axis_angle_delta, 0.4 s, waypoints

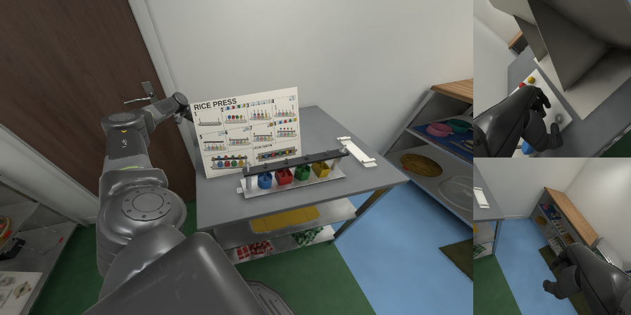R 473 -369 324, 1 0 -100, 100 0 1, 12, tips 14 28 125, 15 66 126, 6 43 74, -10 41 66, -22 39 60. L 375 672 32, 0 0 -100, -78 62 0, 20, tips 17 -23 106, 17 -71 108, 6 -44 75, -10 -41 66, -22 -39 60. Base. Head 50 41. Camera 96 66 519, 42 58 -70, 76 -64 -8

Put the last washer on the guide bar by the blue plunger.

right position: 0.0 0.0 0.0; rotation: 0.89 0.45 -0.05 0.1; gripper: 1.2; thumb: 0.0 0.0 0.0; index: 0.0 0.0 0.0; middle: 0.0 0.0 0.0; little: 0.1 0.0 -0.1
left position: 0.1 -0.1 -3.0; rotation: -0.46 0.29 0.84 0.2; gripper: 1.7; thumb: 0.0 -0.1 0.1; index: 0.1 0.2 0.1; middle: 0.0 -0.1 -0.1; ring: 0.0 0.0 -0.1; little: 0.0 0.0 0.0
base: 0.0 0.0 0.0
head: -0.1 0.0
